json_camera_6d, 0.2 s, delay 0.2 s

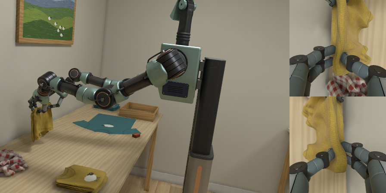R -552 52 1536, -64 75 -16, -76 -64 5, 5, tips 0 -10 144, 12 12 146, -12 12 146. L -571 70 1429, -48 62 62, 76 64 -5, 4, tips 0 10 143, 12 -11 146, -12 -11 146. Base. Camera 646, 12 -97 -19
{"right": {"position": [-0.552, 0.052, 1.536], "rotation": [0.071, -0.153, -0.986, -0.763, -0.644, 0.045], "gripper": 0.005, "thumb": [0.000, -0.010, 0.144], "index": [0.012, 0.012, 0.146], "middle": [-0.012, 0.012, 0.146]}, "left": {"position": [-0.571, 0.070, 1.429], "rotation": [0.432, -0.449, 0.782, 0.764, 0.644, -0.052], "gripper": 0.004, "thumb": [0.000, 0.010, 0.143], "index": [0.012, -0.011, 0.146], "middle": [-0.012, -0.011, 0.146]}, "base": [0.000, 0.000, 0.000]}

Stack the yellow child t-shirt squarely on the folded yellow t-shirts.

{"right": {"position": [-0.550, 0.051, 1.533], "rotation": [0.071, -0.151, -0.986, -0.762, -0.646, 0.044], "gripper": 0.000, "thumb": [0.000, -0.003, 0.141], "index": [0.012, 0.004, 0.143], "middle": [-0.012, 0.004, 0.144]}, "left": {"position": [-0.570, 0.069, 1.427], "rotation": [0.433, -0.451, 0.780, 0.763, 0.645, -0.050], "gripper": 0.000, "thumb": [0.000, 0.003, 0.141], "index": [0.012, -0.003, 0.143], "middle": [-0.012, -0.004, 0.143]}, "base": [-0.075, 0.070, 0.002]}
